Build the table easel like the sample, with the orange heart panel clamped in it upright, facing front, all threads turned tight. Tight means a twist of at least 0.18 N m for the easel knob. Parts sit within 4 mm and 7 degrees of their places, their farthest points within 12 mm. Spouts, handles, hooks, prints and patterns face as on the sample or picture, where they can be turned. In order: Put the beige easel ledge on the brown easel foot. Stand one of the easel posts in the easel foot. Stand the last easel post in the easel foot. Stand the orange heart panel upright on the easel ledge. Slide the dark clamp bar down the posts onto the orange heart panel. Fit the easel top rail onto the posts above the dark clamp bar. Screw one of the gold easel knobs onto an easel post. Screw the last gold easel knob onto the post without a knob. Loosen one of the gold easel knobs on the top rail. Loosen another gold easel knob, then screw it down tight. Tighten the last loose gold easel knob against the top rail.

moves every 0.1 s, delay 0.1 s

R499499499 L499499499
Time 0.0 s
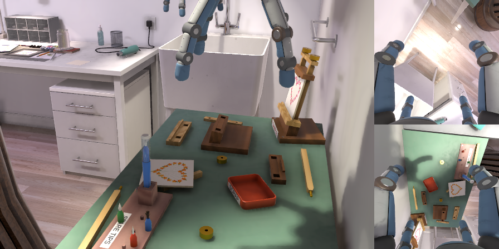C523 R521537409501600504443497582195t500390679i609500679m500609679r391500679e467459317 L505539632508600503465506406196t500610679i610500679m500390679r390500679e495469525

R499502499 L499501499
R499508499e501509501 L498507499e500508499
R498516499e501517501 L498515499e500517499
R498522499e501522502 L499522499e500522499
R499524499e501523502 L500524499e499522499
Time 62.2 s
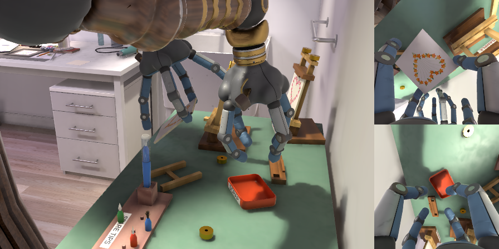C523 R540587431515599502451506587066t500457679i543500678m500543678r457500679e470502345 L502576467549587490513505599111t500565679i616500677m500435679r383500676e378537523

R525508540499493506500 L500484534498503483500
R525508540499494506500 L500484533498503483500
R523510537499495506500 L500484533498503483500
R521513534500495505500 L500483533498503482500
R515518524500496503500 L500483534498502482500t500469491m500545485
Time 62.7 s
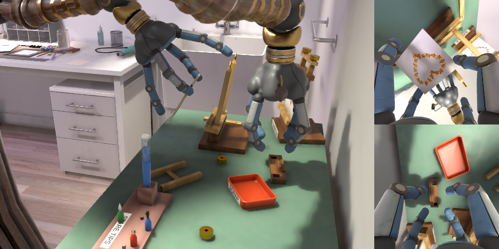C523 R552592450502600500442501582066t500457679i543500678m500543678r457500679e483496370 L504567483570569484520503598111t500566679i616500677m500435679r385500677e361528535

R508524512500498501500 L500484534498502482500t500465490m500549483
R503523503e500500521 L503487530499502483500t500465489m500550482
R500516499 L507491523499502486500
R500509498 L512499514500501490500
L517506505500500494500
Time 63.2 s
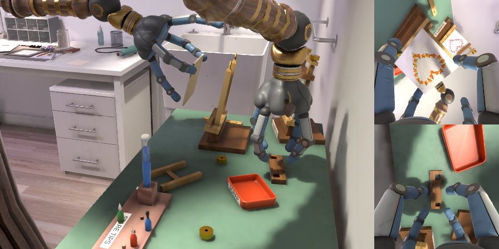C523 R555603456500600500440500580066t500457679i543500678m500543678r457500679e485494388 L507560499586546479524499597111t500565679i616500677m500435678r385500677e348517547

L520511498
L521513495500500499500
L517511495
L510508496
L504504497
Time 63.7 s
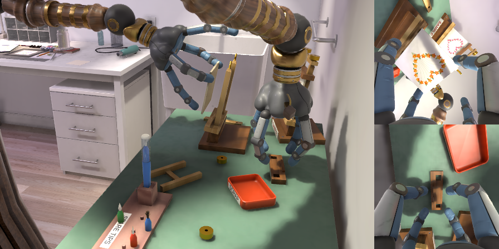C523 R555604455501600500440500580066t500457679i543500678m500543678r457500679e485495388 L518566499588543479524498597111t500565679i616500677m500435678r385500677e356522546

L501500498
hold
hold
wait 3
R499498498 L498498498
R498498497
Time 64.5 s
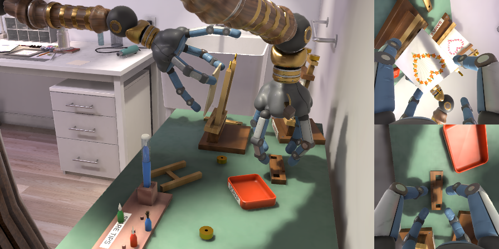C523 R555604455501600500440500580066t500457679i543500678m500543678r457500679e485495387 L519566498588543479524498597111t500565679i616500677m500435678r385500677e358523545

R498499498 L499499498
hold
hold
L500500499
L502501499
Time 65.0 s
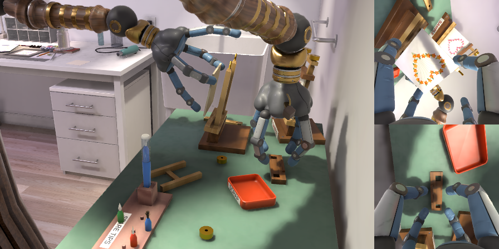C523 R555604455501600500440500580066t500457679i543500678m500543678r457500679e485495387 L519566498588543479524498597111t500565679i616500677m500435678r385500677e358524545

L504502498500500499500
L507504498
L508506498499499499500
L509505497
R499499499 L506505498500500499500
